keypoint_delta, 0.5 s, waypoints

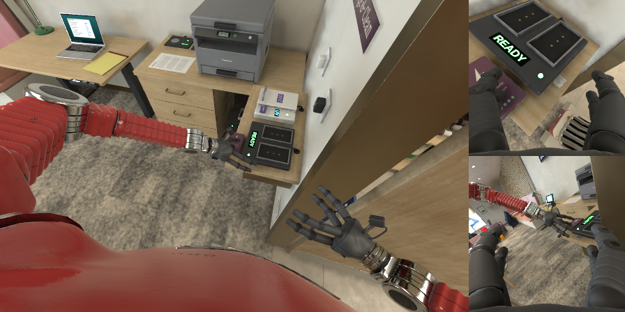R 192 482 171, -68 7 73, 69 41 60, 126, tips 18 -74 147, 18 74 147, -18 74 147, -18 -74 147. L 35 642 442, 74 64 22, 41 -16 -90, 126, tips 18 74 147, 18 -74 147, -18 -78 145, -18 74 147. Camera 698, 0 83 56, 100 0 0

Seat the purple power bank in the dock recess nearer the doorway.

R500500501 L492473534477504456534496476t500500500m500503502
